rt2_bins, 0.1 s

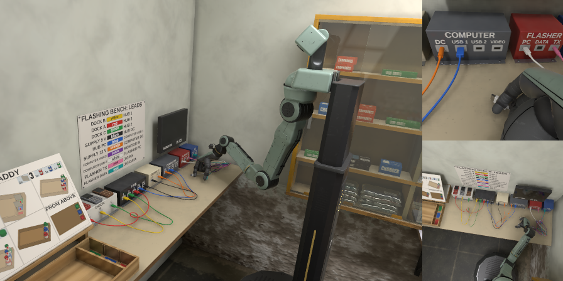R 603 -70 28, -3 47 -88, 92 -32 -21, 49, tips 20 9 149, 20 102 150, 8 52 89, -13 49 80. Base. Camera -286 1391 817, 47 -83 -31, -85 -51 7

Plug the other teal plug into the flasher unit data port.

0 130 126 130 128 128 128 146 128 128 128 128 128 128 128 128 128 128 128 128 128 128 128
